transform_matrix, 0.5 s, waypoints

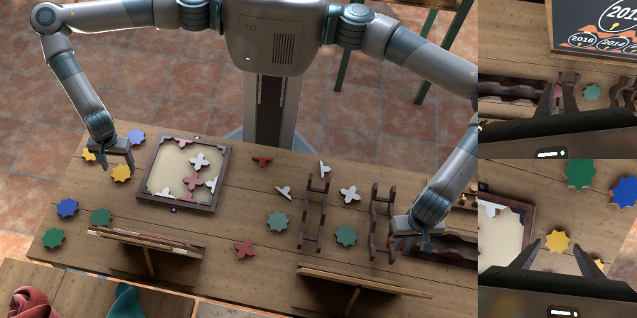R 430 -462 52, 0 0 -100, 6 -100 0, 84. L 587 469 129, 1 1 -100, 22 -98 0, 21. Base. Camera 1169 98 1429, -52 -10 -85, -17 98 -1
right matrix: 0.998 0.057 -0.004 0.430 0.057 -0.998 -0.001 -0.462 -0.004 0.001 -1.000 0.052; gripper: 0.084
left matrix: 0.976 0.220 0.009 0.587 0.220 -0.976 0.007 0.469 0.011 -0.004 -1.000 0.129; gripper: 0.021
base: 0.000 0.000 0.000

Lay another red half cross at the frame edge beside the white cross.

right matrix: 0.998 0.057 -0.004 0.430 0.057 -0.998 -0.002 -0.463 -0.004 0.001 -1.000 0.052
left matrix: 0.934 -0.358 0.002 0.508 -0.358 -0.934 -0.003 0.265 0.003 0.002 -1.000 0.128; gripper: 0.011
